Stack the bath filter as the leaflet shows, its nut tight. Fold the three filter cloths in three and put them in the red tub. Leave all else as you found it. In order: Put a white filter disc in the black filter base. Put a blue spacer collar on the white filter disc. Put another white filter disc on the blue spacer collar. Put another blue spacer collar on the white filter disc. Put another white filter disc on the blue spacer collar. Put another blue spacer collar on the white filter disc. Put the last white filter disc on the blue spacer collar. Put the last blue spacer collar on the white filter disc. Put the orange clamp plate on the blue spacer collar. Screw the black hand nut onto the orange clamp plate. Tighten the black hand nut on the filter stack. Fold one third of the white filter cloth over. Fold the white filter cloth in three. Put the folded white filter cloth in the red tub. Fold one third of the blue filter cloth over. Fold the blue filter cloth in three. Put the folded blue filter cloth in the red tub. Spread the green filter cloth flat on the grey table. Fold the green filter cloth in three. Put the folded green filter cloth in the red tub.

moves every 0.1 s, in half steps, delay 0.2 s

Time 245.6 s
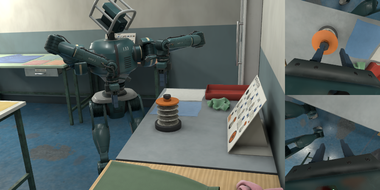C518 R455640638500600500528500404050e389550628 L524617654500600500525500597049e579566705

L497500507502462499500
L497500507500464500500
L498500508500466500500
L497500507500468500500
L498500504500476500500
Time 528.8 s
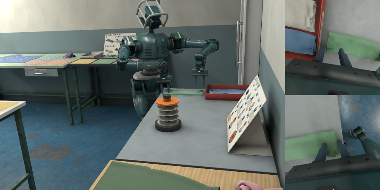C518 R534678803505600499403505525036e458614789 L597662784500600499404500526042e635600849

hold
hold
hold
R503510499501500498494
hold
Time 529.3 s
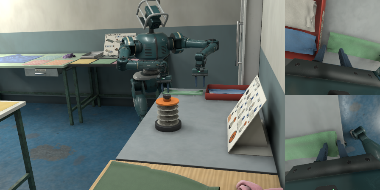C518 R535678803506600498403506525031e458614789 L597662784500600499404500526042e635600849

hold
hold
R500510500500500500495
hold
hold
hold
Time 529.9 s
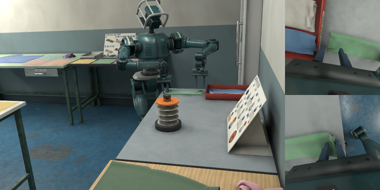C518 R535678802507600498403507525021e458614789 L597662784500600499404500526042e635600849

R499510502502500501496
hold
R497510501
hold
R497510501501500503494
hold
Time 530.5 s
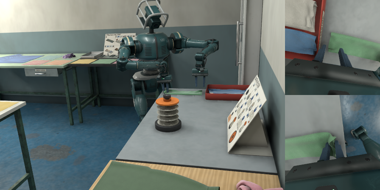C518 R535678802507600498404508525017e458614789 L597662784500600499404500526042e635600849

hold
hold
R497510501501500503497
R497510501501500503505
hold
hold
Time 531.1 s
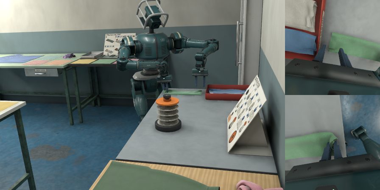C518 R536678802507600498403507525009e458614789 L597662784500600499404500526042e635600849

R496510500502500501504
hold
R497512501501500503504
hold
hold
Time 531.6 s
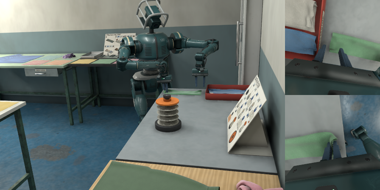C518 R535678802507600499403507525006e458614789 L597662784500600499404500526042e635600849

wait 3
L498508499502500501500
L496518500501500503500
L492532503501500507500
L492542503503500508500
L492544503503500508500
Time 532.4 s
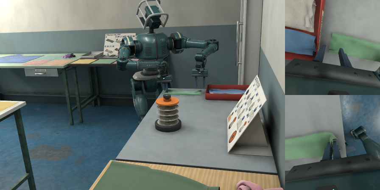C518 R535678802507600499403507525006e458614789 L597665784499600500404499526042e635602849

L493540501502500505500
L496532500
L498524499
L500516500
L500512500
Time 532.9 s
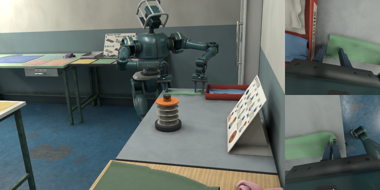C518 R535678802507600498403507525006e458614789 L595675785494600502404494526042e634607849

L500510500
hold
L500510500
hold
L500510500501500503500
hold
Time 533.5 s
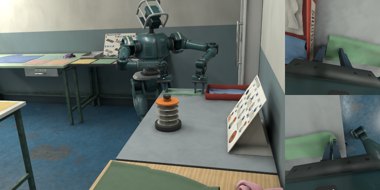C518 R535678802507600498403507525006e458614789 L595676785495600501404494526042e634607848

hold
L498510499501500503496
L496510500501500503493
L490510502501500503494
L487510503501502503493
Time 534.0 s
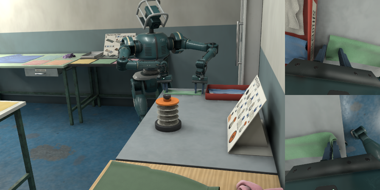C518 R535678802507600498403507525006e458614789 L596676784494600501404494526036e634607849

L487510504501502503500
L487510503501500503493
L487510503
R497512501502500501504 L494510504502500501496
L494508504
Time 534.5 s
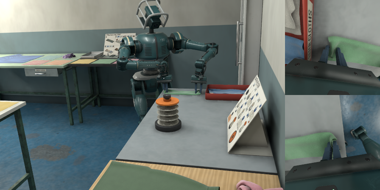C518 R535678802507600498403507525006e458614789 L594676785494600501404494526023e634607848

L495508502500500500495
L494508504
L496510503500500500496
L495510502
L496510503503500499497
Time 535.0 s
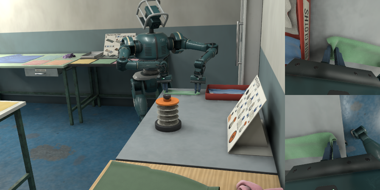C518 R535678802507600499404507525005e458614789 L592676785493600501404493526010e634608848

L494510504
L494510504500500500497
L495510502500500500500
hold
hold
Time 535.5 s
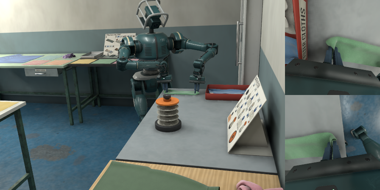C518 R535678802507600499404507525005e458614789 L591676785493600501404494526006e633608848

hold
R497508501501500503500 L499506502
R497502501 L499500502501500498500
R499492502500500504504 L499490502500500496500
R499482502 L499480502499500493500
R500472500 L502470501499502493500
R503466499501502503500 L504466497499502493500
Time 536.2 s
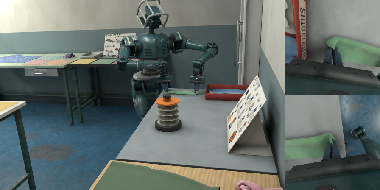C518 R535676803505600499403506525004e459613789 L591674786495600501404495526006e633607847

R504462497 L504462496498500495500
R506460496500500500500 L506460496498500495500e501474498
R509458496499500497500 L511460496
R514458494497500496500 L514460494499500497500
R520462492498500495500 L519462489497500496500
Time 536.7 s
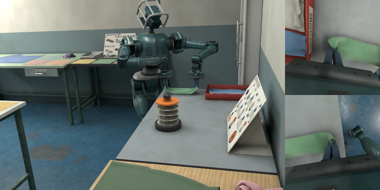C518 R536667802505600499404505526004e460608788 L592665785501600500404501527006e634601847

R526464488499500493500 L525464486496500496500
R530468484498500490500 L530468484496500494500
R536472482496500489500e516486499 L538472483495500493500
R542478479497500487500e516488499 L542478479494500490500
R550484476496500487500 L548484475492500489500
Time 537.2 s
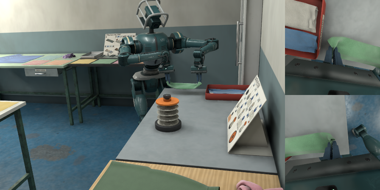C518 R542658799510599497404510526004e462605788 L597656783504600497404504527006e634598848

R554490473495500484500 L555488472492500489500
R556492472496500482500 L559492472492500489500
R560496470496500482500 L562496471492500489500
R561500468494500481500 L563498469490500488500
R563500469494500481500 L563500469491500487500e501494503
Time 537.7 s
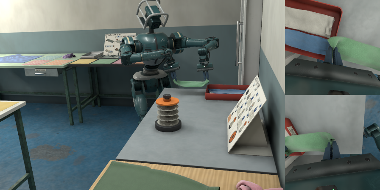C518 R556654792524597493407525525004e469605788 L611652775513599490405515526006e635596849

R563500469495500479500 L563502469491500487500e497494496
R563502469495500479500e529512505 L564500467488500487500
R563504469495500479500e530510506 L564500467490500488500
R565500470494500481500 L565500468491500487500
R563504469494500481500 L563504469491500487500
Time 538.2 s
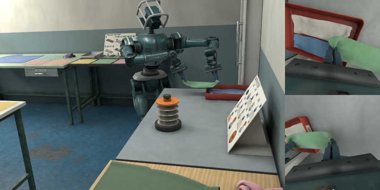C518 R573654784540591489412542524004e476608789 L628651767523596482407527524005e635594849

R561502468495500479500 L563502469490500488500
R560504470495500479500 L563502469490500488500
R559506472496500482500 L560506470490500488500
R559508472496500482500 L560512470491500487500
R557510471496500482500 L559518472491500487500
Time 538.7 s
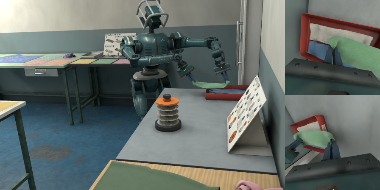C518 R589655776555582485421557521004e485612792 L644652759533591475410538522005e633596847

R554516473495500484500 L556522472492500489500
R551520474495500484500 L554528473492500489500
R551522474495500484500 L551530474492500489500
R548524475496500485500 L550534476492500489500
R545522478496500487500 L547534477491500491500
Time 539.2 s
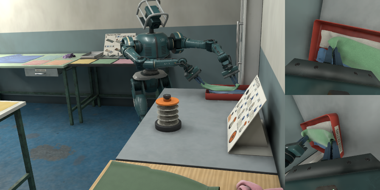C518 R602657769565574482429568519004e493616797 L657657752540586469414547519005e630600843

R540522482497500487500 L541534480493500492500
R535522484496500489504 L536532482496500491500
R526518488497500492500 L528524485495500493500
R516512490498500495500 L518516491
L511508496497500496500
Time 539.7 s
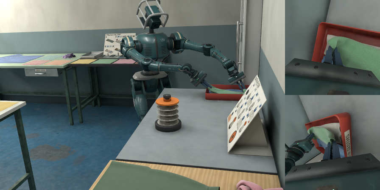C518 R615663763574564480438577516004e506621806 L669666746546581464418554516005e622609836

hold
hold
hold
R498494499501500498512
R499486502499500497526
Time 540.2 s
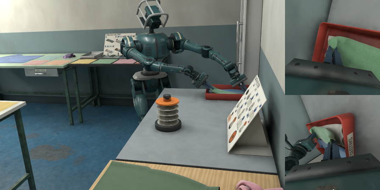C518 R616664762575563479439578515004e508621807 L671668745548580463419556515005e620610835

R499482502
R502484501500500500513
R500490500
R500494500 L500500500502500501500
R496496500
